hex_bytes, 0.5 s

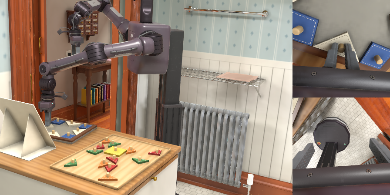R -392 344 2189, 4 100 -2, -36 4 93, 110. L -477 646 1868, 0 100 0, -5 0 -100, 14. Base. Camera 682, 1 25 97, 100 -5 0

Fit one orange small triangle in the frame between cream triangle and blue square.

8008008008008008000008068087AA800800800C79800800800
